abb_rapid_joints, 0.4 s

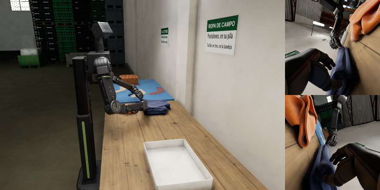R joints 7 23 -38 93 95 -41 -109, 415 24 864, 43 54 -72, -20 84 51, 36, tips 12 15 105, 17 63 105, 4 64 105, -10 63 102, -23 65 92. L joints 1 51 -23 74 141 -67 -142, 415 283 864, 47 -54 -70, 13 83 -55, 36, tips 13 -15 105, 17 -63 105, 4 -63 106, -11 -64 102, -24 -65 92. Torso joints 827. Base. Camera 134 -1649 1470, 15 95 -28, 99 -16 -1
T_ROB_R: MoveAbsJ [7.4,23.3,-38.3,93.1,94.7,-40.8,-108.7], vmax, fine, tool0;
T_ROB_R: g_MoveTo 35.5;
T_ROB_R: Set_thumb [12.3,15.3,104.6];
T_ROB_R: Set_index [17.5,63.3,105.1];
T_ROB_R: Set_middle [3.5,63.6,105.3];
T_ROB_R: Set_ring [-10.4,63.5,102.1];
T_ROB_R: Set_little [-23.4,65.0,91.6];
T_ROB_L: MoveAbsJ [1.3,51.4,-23.4,74.2,140.6,-66.8,-142.0], vmax, fine, tool0;
T_ROB_L: g_MoveTo 35.5;
T_ROB_L: Set_thumb [12.6,-15.2,104.7];
T_ROB_L: Set_index [17.5,-63.1,105.2];
T_ROB_L: Set_middle [3.6,-63.5,105.8];
T_ROB_L: Set_ring [-10.6,-63.6,102.3];
T_ROB_L: Set_little [-23.5,-64.9,92.2];
Set_torso [827.0];
Set_base [0.0,0.0,0.0];

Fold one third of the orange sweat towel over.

T_ROB_R: MoveAbsJ [5.5,27.3,-35.7,96.6,97.2,-42.5,-108.9], vmax, fine, tool0;
T_ROB_R: g_MoveTo 36.1;
T_ROB_R: Set_thumb [12.0,14.3,104.3];
T_ROB_R: Set_index [17.9,63.2,104.7];
T_ROB_R: Set_middle [3.6,63.6,104.7];
T_ROB_R: Set_ring [-10.3,62.7,102.4];
T_ROB_R: Set_little [-23.3,65.1,91.6];
T_ROB_L: MoveAbsJ [1.0,54.0,-22.6,72.0,143.1,-70.3,-143.1], vmax, fine, tool0;
T_ROB_L: Set_thumb [12.4,-14.7,104.8];
T_ROB_L: Set_index [17.2,-62.8,105.1];
T_ROB_L: Set_middle [3.6,-63.7,105.8];
T_ROB_L: Set_ring [-10.9,-63.9,101.7];
Set_base [0.0,0.1,0.0];
